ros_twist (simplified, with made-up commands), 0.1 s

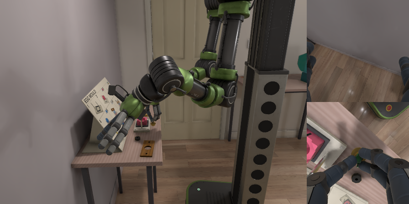R 424 59 892, -1 -1 -100, -80 59 0, 2, tips 0 -10 145, 12 10 147, -12 8 146. L 456 611 1085, 56 56 -61, 48 -82 -30, 126, tips 0 75 145, 12 -74 147, -12 -74 147. Camera 243 1057 1362, 16 -92 -35, -99 -16 -4

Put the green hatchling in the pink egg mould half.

right_twist: {linear: {x: 0.072, y: -0.142, z: 0.062}, angular: {x: -0.02, y: -0.01, z: 1.10}}
right_gripper: {position: 0.000}
right_thumb: {thumb_x: 0.000, thumb_y: 0.000, thumb_z: 0.000}
right_index: {index_x: 0.000, index_y: 0.000, index_z: 0.000}
right_middle: {middle_x: 0.000, middle_y: 0.000, middle_z: 0.000}
left_twist: {linear: {x: -0.003, y: -0.004, z: 0.004}, angular: {x: 0.00, y: 0.00, z: 0.00}}
left_gripper: {position: 0.126}
left_thumb: {thumb_x: 0.000, thumb_y: 0.000, thumb_z: 0.000}
left_index: {index_x: 0.000, index_y: 0.000, index_z: 0.000}
left_middle: {middle_x: 0.000, middle_y: 0.000, middle_z: 0.000}
